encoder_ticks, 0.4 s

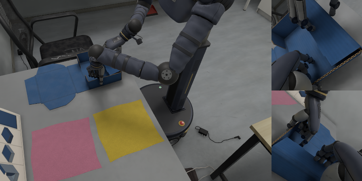R joints 3 19 -55 117 154 72 -125, 401 -28 865, 23 2 -97, 97 10 23, 48, tips 15 16 124, 21 77 125, 4 81 126, -12 78 121, -27 80 109. L joints 35 18 -49 82 49 -82 -45, 488 85 834, -2 34 -94, -6 94 34, 22, tips 9 -36 123, 15 -103 124, 6 -44 74, -10 -40 66, -22 -39 60. Torso joints 798. Base. Camera 621 798 1633, -27 -58 -77, -93 36 6
2082,2267,1424,3381,3796,2870,629,48,15,16,124,21,77,125,4,81,126,-12,78,121,-27,80,109,2446,2257,1493,2981,2606,1113,1535,22,9,-36,123,15,-103,124,6,-44,74,-10,-40,66,-22,-39,60,798,0,0,2048

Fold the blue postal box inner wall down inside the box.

2090,2263,1430,3363,3830,2879,618,47,15,16,124,20,77,126,4,79,127,-12,78,121,-27,80,109,2450,2248,1482,2961,2591,1110,1539,20,10,-38,123,15,-103,124,6,-44,74,-10,-40,67,-21,-39,59,797,0,0,2048
